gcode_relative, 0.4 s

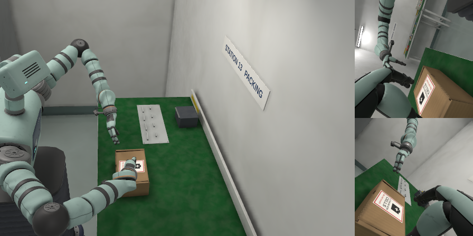R 472 -147 180, 11 36 -93, 25 89 38, 81, tips 12 -10 103, 18 89 104, 4 90 105. L 428 104 155, 39 -29 -88, 10 96 -27, 81, tips 13 10 103, 18 -88 105, 4 -90 105. Base. Camera 399 -1019 1123, 21 78 -59, 98 -19 11

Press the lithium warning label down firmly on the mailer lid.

T1 G91 G1 X7.3 Y-30.5 Z9.9
T2 G91 G1 X18.4 Y45.2 Z7.8 A-0.9 B4.7 C-1.7 S80.6
